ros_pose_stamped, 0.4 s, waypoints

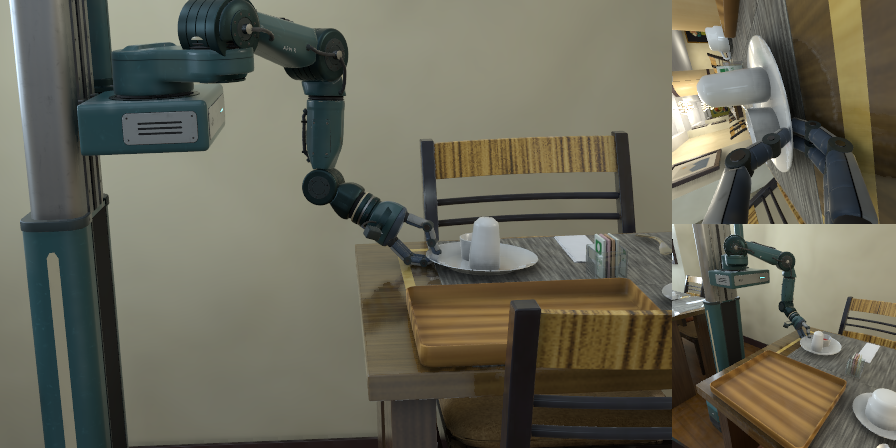R 517 55 28, 83 -27 -48, -46 15 -88, 0, tips 0 0 119, 10 11 122, -10 11 121. Camera 350 -1763 495, 0 98 -22, 100 -1 -4
pose: {position: {x: 0.5165, y: 0.0548, z: 0.0279}, orientation: {x: -0.507, y: 0.696, z: -0.411, w: 0.298}}
gripper: {position: 0.0000}
thumb: {thumb_x: 0.0000, thumb_y: 0.0005, thumb_z: 0.1186}
index: {index_x: 0.0097, index_y: 0.0108, index_z: 0.1218}
middle: {middle_x: -0.0097, middle_y: 0.0107, middle_z: 0.1215}

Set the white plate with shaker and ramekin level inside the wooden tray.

pose: {position: {x: 0.5122, y: 0.0572, z: 0.0410}, orientation: {x: -0.450, y: 0.615, z: -0.525, w: 0.379}}
thumb: {thumb_x: 0.0000, thumb_y: 0.0188, thumb_z: 0.1051}
index: {index_x: 0.0097, index_y: -0.0070, index_z: 0.1130}
middle: {middle_x: -0.0097, middle_y: -0.0056, middle_z: 0.1142}
